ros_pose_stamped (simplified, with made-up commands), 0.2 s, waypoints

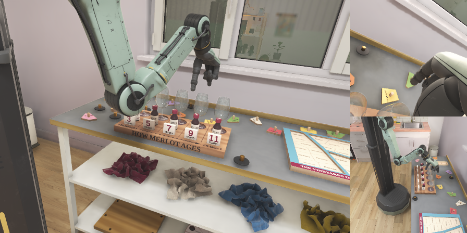R 569 131 218, 0 2 -100, 95 31 1, 75, tips 20 -8 148, 20 119 149, 7 52 90, -13 49 79. Base. Camera -35 -565 436, 53 76 -38, 84 -54 8
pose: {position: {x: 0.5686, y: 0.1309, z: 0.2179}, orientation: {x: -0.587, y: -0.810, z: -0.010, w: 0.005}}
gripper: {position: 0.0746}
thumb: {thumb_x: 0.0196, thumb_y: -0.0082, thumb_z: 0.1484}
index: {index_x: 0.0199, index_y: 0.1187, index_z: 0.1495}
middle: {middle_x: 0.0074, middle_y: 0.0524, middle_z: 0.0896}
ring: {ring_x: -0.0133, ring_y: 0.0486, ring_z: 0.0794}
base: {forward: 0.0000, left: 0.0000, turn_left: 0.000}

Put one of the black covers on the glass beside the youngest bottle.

pose: {position: {x: 0.5448, y: 0.1605, z: 0.2182}, orientation: {x: -0.578, y: -0.816, z: -0.006, w: 0.006}}
gripper: {position: 0.0587}
thumb: {thumb_x: 0.0196, thumb_y: 0.0033, thumb_z: 0.1488}
index: {index_x: 0.0199, index_y: 0.1065, index_z: 0.1498}
middle: {middle_x: 0.0077, middle_y: 0.0521, middle_z: 0.0904}
ring: {ring_x: -0.0133, ring_y: 0.0485, ring_z: 0.0792}
